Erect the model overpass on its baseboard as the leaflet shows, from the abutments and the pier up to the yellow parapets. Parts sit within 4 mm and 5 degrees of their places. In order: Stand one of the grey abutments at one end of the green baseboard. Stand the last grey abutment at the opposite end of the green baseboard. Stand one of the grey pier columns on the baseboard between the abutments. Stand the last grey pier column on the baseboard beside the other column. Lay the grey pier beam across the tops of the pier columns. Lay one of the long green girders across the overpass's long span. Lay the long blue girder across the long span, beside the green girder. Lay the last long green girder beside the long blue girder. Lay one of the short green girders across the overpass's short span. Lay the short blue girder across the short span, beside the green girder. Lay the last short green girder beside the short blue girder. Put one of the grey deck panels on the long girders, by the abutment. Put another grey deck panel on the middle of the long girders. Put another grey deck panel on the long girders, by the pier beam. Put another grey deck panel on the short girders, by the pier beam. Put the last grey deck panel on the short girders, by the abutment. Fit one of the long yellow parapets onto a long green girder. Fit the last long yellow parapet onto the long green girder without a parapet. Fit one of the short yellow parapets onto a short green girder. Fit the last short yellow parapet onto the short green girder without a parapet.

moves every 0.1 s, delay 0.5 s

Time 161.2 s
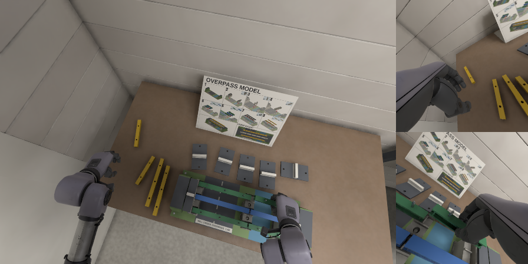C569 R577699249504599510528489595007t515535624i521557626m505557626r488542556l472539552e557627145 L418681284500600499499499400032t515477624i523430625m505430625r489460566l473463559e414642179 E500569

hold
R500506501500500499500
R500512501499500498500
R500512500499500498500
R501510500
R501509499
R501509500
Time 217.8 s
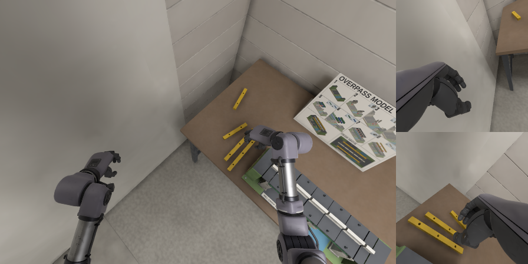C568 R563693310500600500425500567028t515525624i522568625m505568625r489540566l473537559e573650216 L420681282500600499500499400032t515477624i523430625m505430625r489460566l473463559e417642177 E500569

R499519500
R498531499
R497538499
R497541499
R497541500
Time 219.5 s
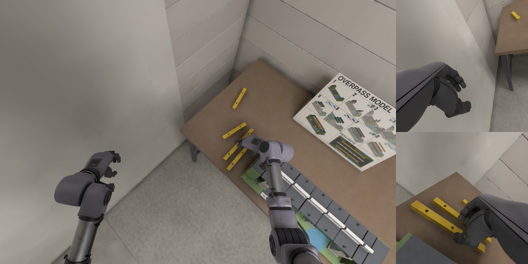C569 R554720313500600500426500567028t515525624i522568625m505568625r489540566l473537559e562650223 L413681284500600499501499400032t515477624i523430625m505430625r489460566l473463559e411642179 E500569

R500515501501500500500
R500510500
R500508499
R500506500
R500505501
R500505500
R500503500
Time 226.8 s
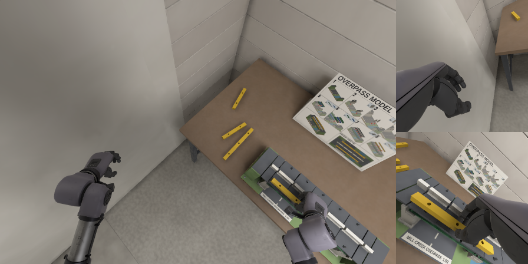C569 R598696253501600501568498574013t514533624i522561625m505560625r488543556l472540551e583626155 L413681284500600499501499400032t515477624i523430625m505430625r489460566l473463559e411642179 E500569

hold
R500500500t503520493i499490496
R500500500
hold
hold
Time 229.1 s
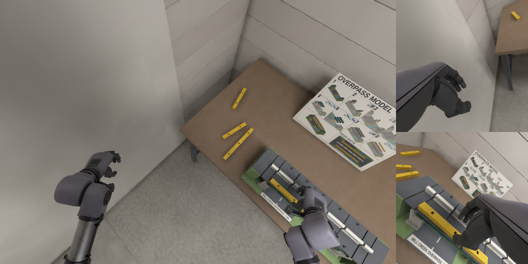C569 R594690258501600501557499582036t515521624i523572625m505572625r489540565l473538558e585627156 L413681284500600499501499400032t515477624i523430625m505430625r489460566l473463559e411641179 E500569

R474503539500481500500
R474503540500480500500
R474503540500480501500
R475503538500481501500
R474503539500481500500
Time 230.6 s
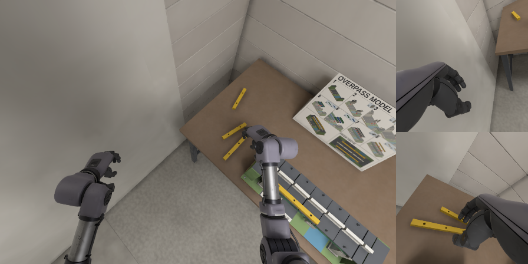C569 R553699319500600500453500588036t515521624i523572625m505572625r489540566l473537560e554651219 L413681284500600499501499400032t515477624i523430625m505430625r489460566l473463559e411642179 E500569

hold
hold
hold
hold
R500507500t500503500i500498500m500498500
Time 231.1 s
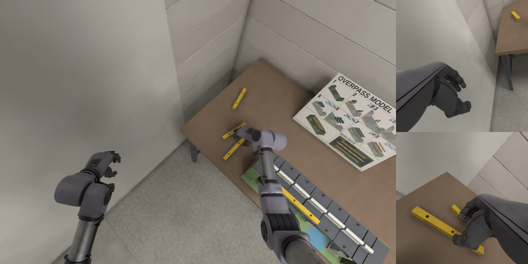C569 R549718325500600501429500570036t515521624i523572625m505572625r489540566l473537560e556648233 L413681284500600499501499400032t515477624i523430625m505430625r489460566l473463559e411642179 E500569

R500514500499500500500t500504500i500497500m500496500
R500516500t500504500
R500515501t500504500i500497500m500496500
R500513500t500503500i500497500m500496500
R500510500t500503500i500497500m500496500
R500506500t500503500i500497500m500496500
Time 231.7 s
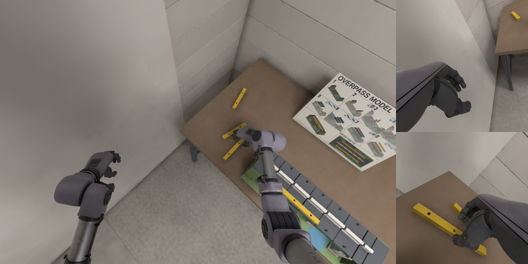C569 R549720324500600501428499569036t515521624i523572625m505572625r489540566l473537560e556647234 L413681284500600499501499400032t515477624i523430625m505430625r489460566l473463559e411642179 E500569

Rt500503500i500497500m500496500
Rt500504500i500497500m500496500
Rt500504500i500497500m500496500
Ri500497500m500496500
Rt500499500i500497500m500501500
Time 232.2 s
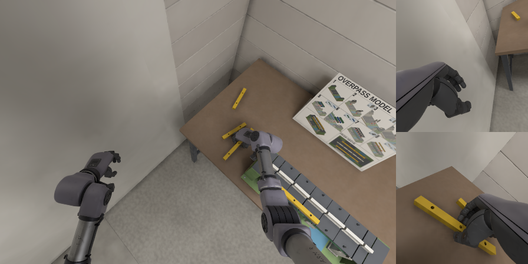C569 R549728324500600500428500569024t515527624i522567625m505566625r489540566l473537560e556646238 L413681284500600499501499400032t515477624i523430625m505430625r489460566l473463559e411642179 E500569

R500499499i500497501
R500497499500501500500i500497501
R500488500500502500500i500495500
R500479501500505500500t500506499i500498499m500498500
R500469500500510500500t501515496i500494497m500493498r500500498l500500498
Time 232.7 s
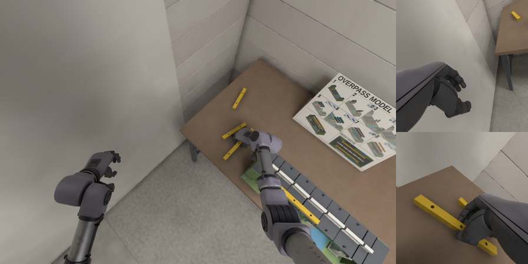C569 R549729325500600500428500569017t515531624i522563625m505561625r489540566l473537560e556646238 L413681284500600499501499400032t515477624i523430625m505430625r489460566l473463559e411642179 E500569

R501461499500515500500t502521493i499492496m500490496r500500497l500500497
R503458497500518500500t500497501i500500501m500500501r500500501l500500501
R506457496500519500500t499494503i500501502m500500502l500500502
R511460491500518500500t499494504i500500502m500500503
R518462486500518500500t499501501i500496500m500496500
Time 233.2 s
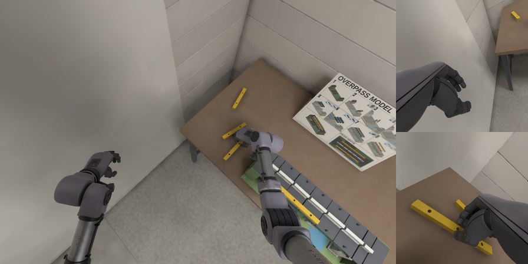C569 R549724325500600500430500572015t515530624i521558625m505562625r489540566l473537560e556647235 L413681284500600499501499400032t515477624i523430625m505430625r489460566l473463559e411641179 E500569

R525471480500519500500t500504500i500495500m500495500
R529479477500518500500t500506500m500495500
R532487475499518500500
R535493473499519500500t500504500
R535497473500518500500t501508497i500494498m500495498r500500499l500500499
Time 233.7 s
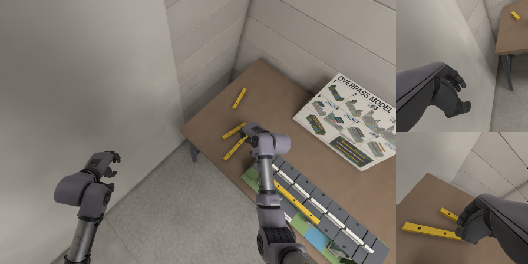C569 R551704323500600501453499588006t515536624i521556625m505558625r489540566l473537560e553650222 L413681284500600499501499400032t515477624i523430625m505430625r489460566l473463559e411641179 E500569

R536498472500518500500t502515494i499491497m500493496r500500497l500500497
R535499473500518500500t501507497i500495498m500496498
R534499473500518500500t501503499i500497499m500499499r500500497
R534499472500518499500r500500497l500500498
R535498473500518499500r500500497
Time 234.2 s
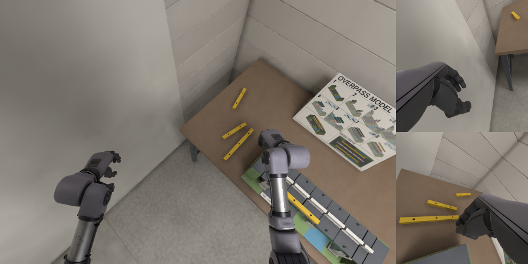C569 R568691310500600500489500599000t515541625i521552626m505551626r489540566l473537560e561651207 L413681284501600499501499400032t515477624i523430625m505430625r489460566l473463559e411641179 E500569

R535499473500518500500r500501498l500501498
R535499473500518500500t500503499
R535500473500519500500i500497499
R534501473500519499500
R532503474500517499500
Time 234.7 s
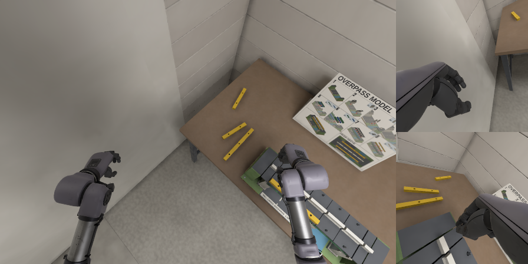C569 R587690295500600501523499597000t515541624i521552626m505549625r489540562l473537557e578646190 L413681284501600499501499400032t515477624i523430625m505430625r489460566l473463559e411641179 E500569

R529506477500516500500
R520509485500513500500
R510511492500508499500t501504499
R502508497500504500500
hold
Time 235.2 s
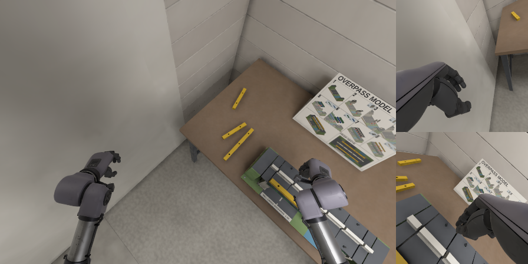C569 R606690281500600501555499584000t515541624i521551626m505549625r488541560l473538555e596633178 L413681284501600499501499400032t515477624i523430625m505430625r489460566l473463559e411641179 E500569

R501500500
hold
hold
hold
hold
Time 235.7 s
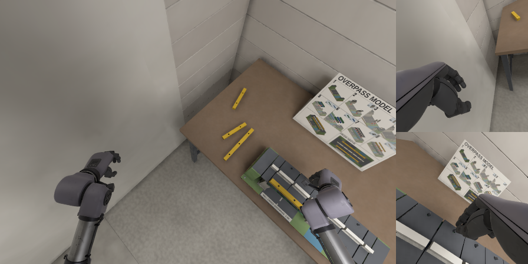C569 R615694274501600501570498572000t515541624i521551626m505549625r488541560l473538555e601628175 L413681284500600499501499400032t515477624i523430625m505430625r489460566l473463559e411641179 E500569

R496492503500496500500t500502499i500499499m500501500r500500501
R491485507500491500500t500494500i501507501m500509501r500499503l500500502
R482488515500486500500t500485500i501515500m500514500r500499505l500499504
R472497522500483500500t500483500i501516500m500519500r500499505l500499505
R465502527500481500500t500487500i501513499m500514500
R465503527500480500500l500500501
R467502526500481500500
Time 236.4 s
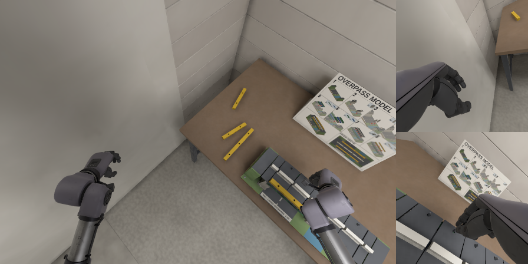C569 R614693274501600501568499573000t515541624i521552626m505550625r488541560l473538555e602628175 L413681284500600499501499400032t515477624i523430625m505430625r489460566l473463559e411641179 E500569

R466503527500481500500
R465503527500480500500
R466503527499481500500
R467503526499481501500
R466503527500481501500
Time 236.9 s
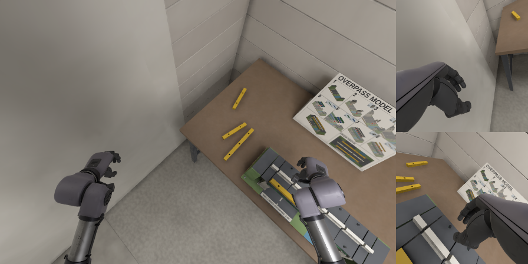C569 R600690285501600501542499591030t515524624i522569625m505570625r489540566l473537560e591637181 L413681284500600499501499400032t515477624i523430625m505430625r489460566l473463559e411642179 E500569

R467503526500481500500
R467504526500481500500
R466504527500481500500
R467506526500481500500
R468511525500481500500
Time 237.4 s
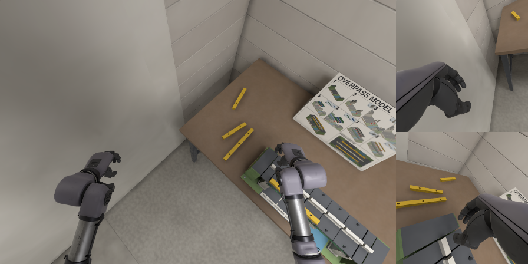C569 R581692300500600500508500600032t515523624i523570625m505571625r489540566l473537559e574648194 L413681284500600499501499400032t515477624i523430625m505430625r489460566l473463559e411642179 E500569

R470516523500481500500
R474524520500481500500
R479531516500481501500
R487537511500481501500
R494539506500482500500
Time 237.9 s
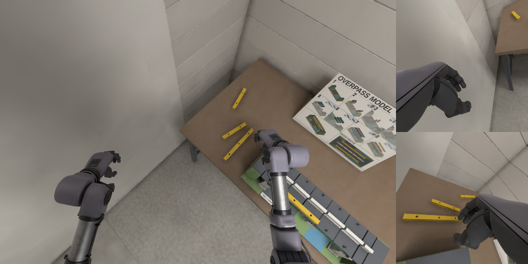C569 R563695314500600500472500596032t515523624i523570625m505571625r489540566l473537559e560651211 L413681284500600499501499400032t515477624i523430625m505430625r489460566l473463559e411642179 E500569

R498535502500485500500
R500525500500489500500
R501513499501494500500
hold
R500501499
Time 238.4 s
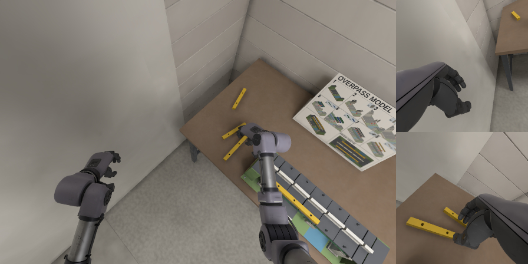C569 R550709323500600500440500580032t515523624i523570625m505571625r489540566l473537559e555649227 L413681284500600499501499400032t515477624i523430625m505430625r489460566l473463559e411642179 E500569

hold
hold
hold
hold
R500508501
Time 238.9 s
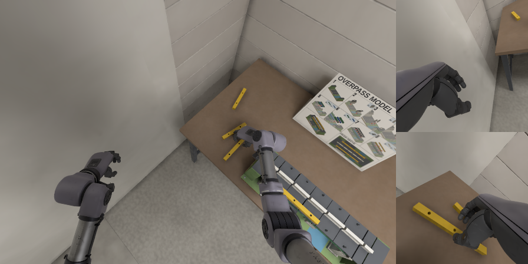C569 R550720324500600500427500569032t515523624i523570625m505571625r489540566l473537559e557648234 L413681284500600499501499400032t515477624i523430625m505430625r489460566l473463559e411642179 E500569

R500515501499500500500
R499514501
R499510500
R500507500
R501506500
R501505500
R500505500
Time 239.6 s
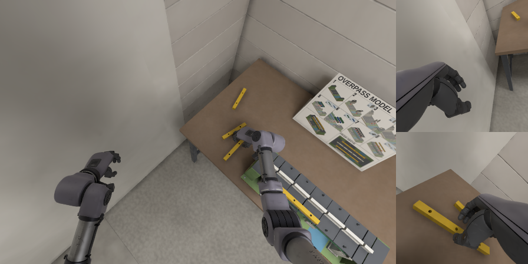C569 R550724324500600500427500569032t515523624i523570625m505571625r489540566l473537559e557647235 L413681284500600499501499400032t515477624i523430625m505430625r489460566l473463559e411641179 E500569

hold
hold
R500500500
hold
Rt500502500i500499500m500499500
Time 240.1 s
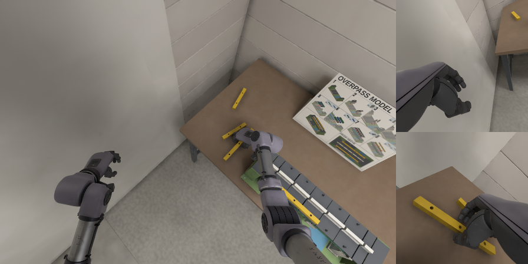C569 R550728324500600499427500569032t515523624i523570625m505571625r489540566l473537559e557646238 L413681284500600499501499400032t515477624i523430625m505430625r489460566l473463559e411642179 E500569

Rt500505500i500496500m500495500
hold
Rt500504500i500496500m500495500
Rt500504500i500496500m500495500
Ri500496500m500495500
Rt500503500i500496500m500495500
Rt500504500i500496500m500495500
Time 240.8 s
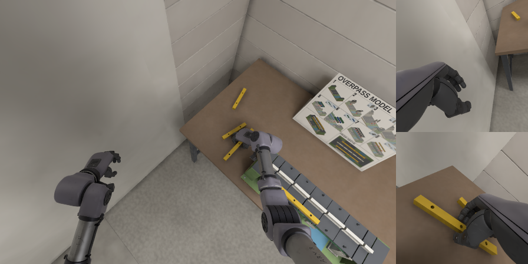C569 R549728324500600499427500569029t515525624i522569625m505569625r489540566l473537559e556646238 L413681284500600499501499400032t515477624i523430625m505430625r489460566l473463559e411642179 E500569

Rt500499500i500496500m500501500
Ri500495500m500501500
Rt501505499i500498500m500497499
Rt501515496i500496498m500492497r500500497l500500498
Rt502523493i499493497m500489496
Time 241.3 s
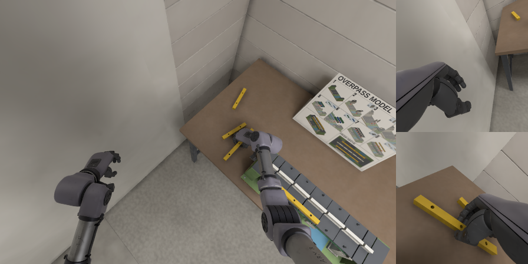C569 R549728324500600499427500569017t515530624i522563625m505562625r489540566l473537559e556646238 L413681284500600499501499400032t515477624i523430625m505430625r489460566l473463559e411642179 E500569

Rt502523492i499491496m500490495r500500497l500500497
Ri499490496m500489495r500500497
Rr500500497l500500498
R500500500l500500498
Rr500500497l500500498
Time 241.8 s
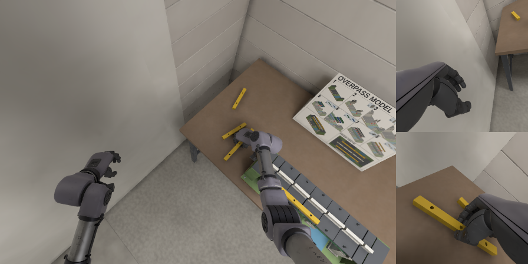C569 R549728324500600499427500569014t515531624i522560626m505560625r489540566l473537559e556646238 L413681284500600499501499400032t515477624i523430625m505430625r489460566l473463559e411642179 E500569

hold
Rr500501497l500501498
hold
R500499500
R500497500i499490497r500501499l500501498
R500490500
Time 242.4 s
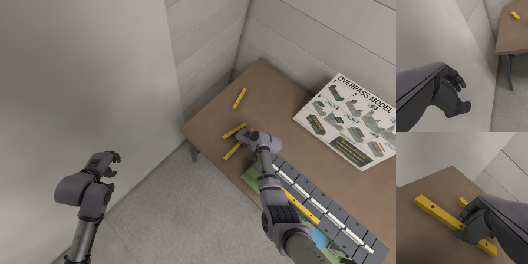C569 R549728324500600499427500569013t515533624i522560625m505560625r489540560l473538555e556646238 L413681284500600499501499400032t515477624i523430625m505430625r489460566l473463559e411642179 E500569

R500482500
R500472500r500501499l500501499
R500465500
R500469500
R500476500
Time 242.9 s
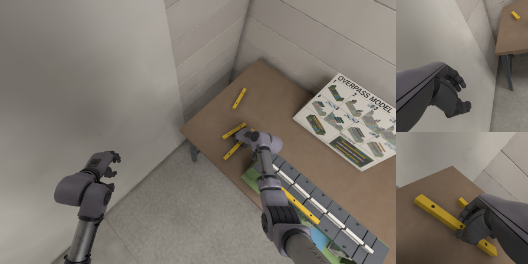C569 R549728324500600499427500569013t515533624i522560625m505560625r488541557l473539552e556646238 L413681284500600499501499400032t515477624i523430625m505430625r489460566l473463559e411641179 E500569

R500488500
R500496500
hold
hold
hold
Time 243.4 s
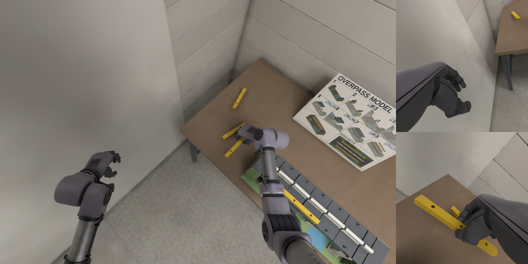C569 R549712324500600500427500569012t515533624i522560625m505560625r488542556l472540551e557648232 L413681284500600499501499400032t515477624i523430625m505430625r489460566l473463559e411641179 E500569

R500490500500504500500
R501479500500509500500
R505471496500514500500
R510467492500518500500
R518471486500519500500
R525478481500519500500
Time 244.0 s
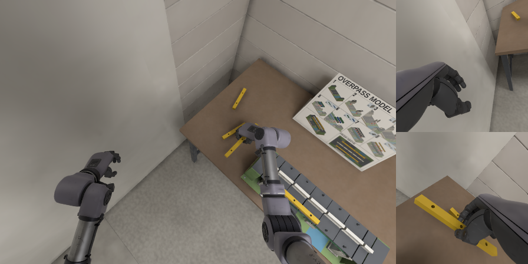C569 R549710324500600499428501569012t515533624i522560625m505560625r488543556l472540551e557648231 L413681284500600499501499400032t515477624i523430625m505430625r489460566l473463559e411642179 E500569

R530486477500519500500
R532492475500519500500
R532497475500519500500
R532498475500519500500
R532499475500519500500
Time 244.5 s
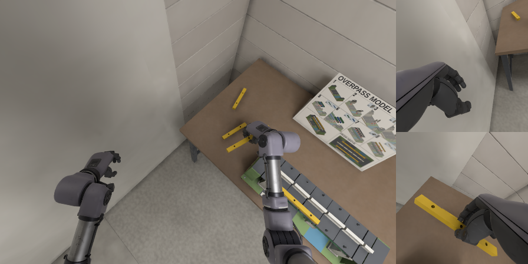C569 R555695320500600500451500587012t515533624i522560625m505560625r488542556l472540551e557650222 L413681284500600499501499400032t515477624i523430625m505430625r489460566l473463559e411641179 E500569

R532499476500519500500
R533498475500519500500
R532498475500519500500
R532499475500519500500
R532499475500519500500
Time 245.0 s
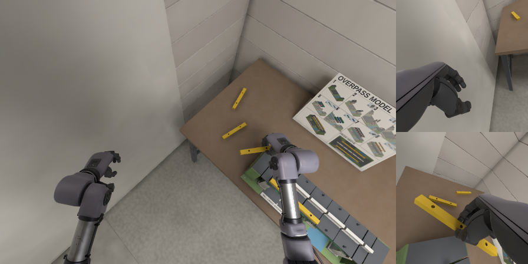C569 R572692306499600500485500599012t515533624i522560625m505560625r488542556l472540551e568650204 L413681284501600499501499400032t515477624i523430625m505430625r489460566l473463559e411641179 E500569

R532498475500519500500
R532498475500519500500
R532500475500519499500
R532501475499519499500
R531503476499519500500
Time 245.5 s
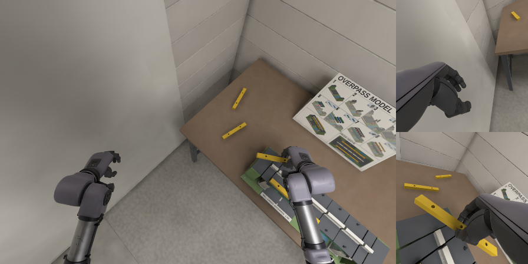C569 R590691293499600501521500598012t515533624i522560625m505560625r488542556l472540551e583644189 L413681284501600499501499400032t515477624i523430625m505430625r489460566l473463559e411641179 E500569

R529505478500518500500
R519509485500514500500
R510511492500509500500
R503507498500505500500
hold
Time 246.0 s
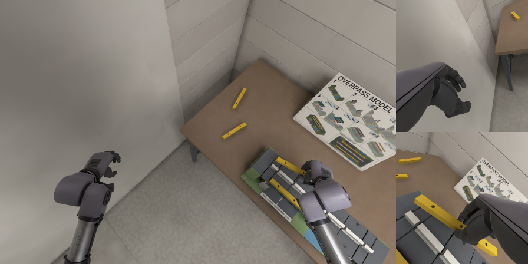C569 R608691280499600500554500584012t515533624i522560625m505560625r488542556l472540551e598632178 L413681284501600499501499400032t515477624i523430625m505430625r489460566l473463559e411641179 E500569

R500500500
hold
hold
hold
hold
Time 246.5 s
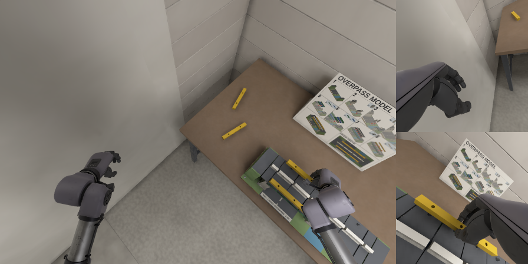C569 R615695274499600501569500573012t515533624i522560625m505560625r488542556l472540551e602628175 L413681284500600499501499400032t515477624i523430625m505430625r489460566l473463559e411641179 E500569

R500503500t503520493i499489496
R500507500500499499500
R500509500
R500509500
R501508500
R500507500
R500504500
hold
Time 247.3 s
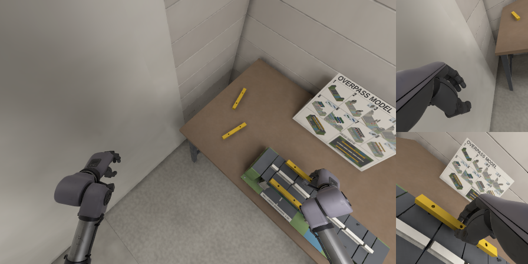C569 R615697274500600500568500573012t515533624i522560625m505560625r488542556l472540551e600629175 L413681284500600499501499400032t515477624i523430625m505430625r489460566l473463559e411642179 E500569

hold
hold
hold
hold
hold
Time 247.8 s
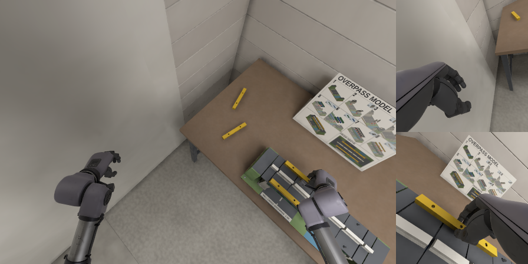C569 R615700274500600501568499573012t515533624i522560625m505560625r488542556l472540551e597632176 L413681284500600499501499400032t515477624i523430625m505430625r489460566l473463559e411642179 E500569

R501500500
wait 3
R500501500t501510497i500495498m500494498
Rt500499500i500499500m500499500
R500502500i500501500m500501500
Ri500501500
Rt500500499i500501500m500502500
R500500499t500499500i500502500
R500499500t500495500i500505500m500506500
R500497500t500492500i501509500m500509500r500498505l500499504
R500489501501499500500t500492500i501509500m500509500r500497506
R498480502500497500500m500506500r500498508l500499504
R487477512500491500500l500499505
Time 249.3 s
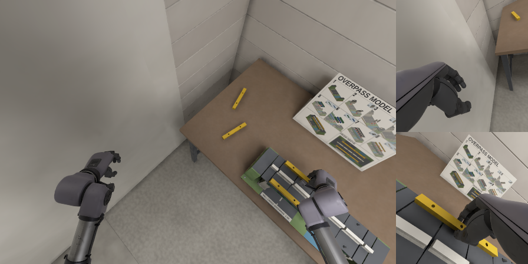C569 R615700274500600501568499573016t515530624i522562625m505561625r488542556l472540551e597632176 L413681284500600499501499400032t515477624i523430625m505430625r489460566l473463559e411642179 E500569

R475480525500485500500r500500504
R465491534500482500500l500499504
R463501537500482500500
R461506539500482501500
R461507539500482500500
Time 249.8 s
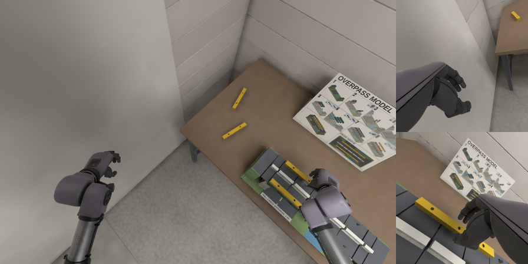C569 R615696274500600501567499574035t515522624i523572625m505571625r489540562l473539554e601629175 L413681284500600499501499400032t515477624i523430625m505430625r489460566l473463559e411641179 E500569

R460507539500481500500
R460507539500481500500
R461507540500481500500
R461507539500481500500
R462506538501482500500
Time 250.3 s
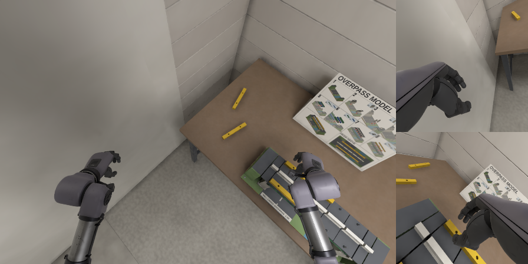C569 R598692291500600501541499591036t515521624i523572625m505572625r489540566l473538559e586642186 L413681284500600499501499400032t515477624i523430625m505430625r489460566l473463559e411642179 E500569

R461507539501482500500
R462507538500482500500
R461508539500481500500
R462511538500481500500
R464517535500482500500
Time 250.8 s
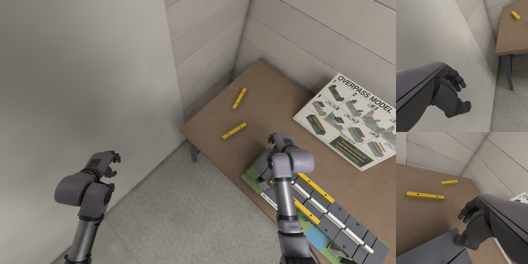C569 R576696312500600500507500600036t515521624i523572625m505572625r489540566l473538559e565651207 L413681284500600499501499400032t515477624i523430625m505430625r489460566l473463559e411642179 E500569

R470527530501482501500
R477536523501482500500
R487538513500485500500
R495532504500489500500
R501518499
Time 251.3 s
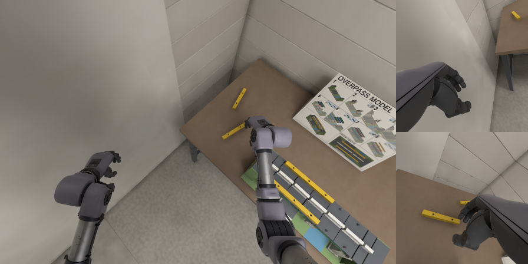C569 R555701333500600500472500596036t515521624i523572625m505572625r489540566l473538559e552649231 L413681284500600499501499400032t515477624i523430625m505430625r489460566l473463559e411642179 E500569

R502506498
hold
hold
R501500500
hold
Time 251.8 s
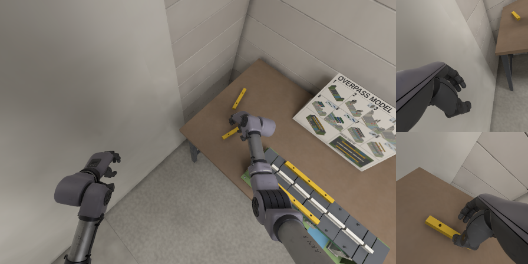C569 R544718343500600500446500584036t515521624i523572625m505572625r489540566l473538559e550641250 L413681284500600499501499400032t515477624i523430625m505430625r489460566l473463559e411642179 E500569

hold
R500507500t500501500i500499500m500498500
R500514500t500505500i500495500m500495500
R500516501500499500500m500495500
R500515501t500504500i500495500m500495500
R500513501t500504500i500495500m500495500
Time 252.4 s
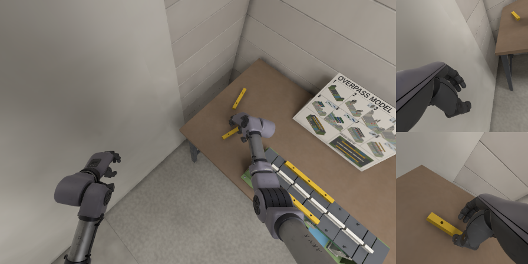C569 R544719343500600500445499584036t515521624i523572625m505572625r489540566l473538559e550641250 L413681284500600499501499400032t515477624i523430625m505430625r489460566l473463559e411642179 E500569

R500511500i500495500m500495500
R500506499t500504500i500495500m500495500
Rt500504500i500495500m500495500
R500501499t500504500i500495500m500495500
Rt500504500i500495500m500494500
